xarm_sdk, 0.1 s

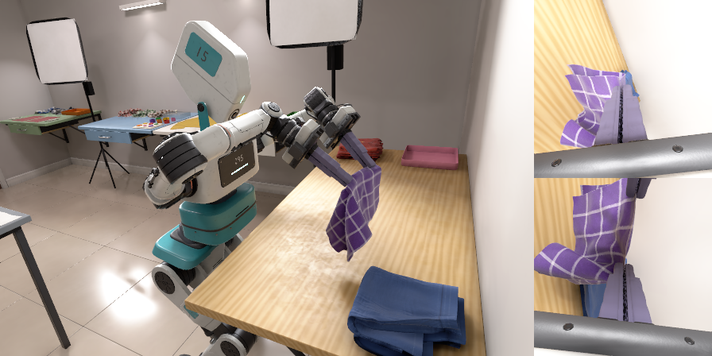R 521 -69 1033, 79 5 -61, 61 -18 77, 2. L 553 44 1035, 71 -33 -62, 60 -18 78, 2. Base. Camera 741 -829 1369, -47 80 -38, 87 48 -8
right.set_servo_cartesian([521.2, -68.8, 1032.6, 128.3, -9.7, 85.8])
right.set_gripper_position(12)
left.set_servo_cartesian([553.4, 44.4, 1035.2, 128.8, 4.0, 68.4])
left.set_gripper_position(14)
base.move(0.0, 0.0, 0.0)

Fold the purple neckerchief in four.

right.set_servo_cartesian([523.2, -70.7, 1033.1, 127.4, -9.9, 87.1])
right.set_gripper_position(15)
left.set_servo_cartesian([553.1, 42.8, 1036.1, 128.1, 3.8, 69.4])
left.set_gripper_position(16)
base.move(0.0, -0.1, 0.0)
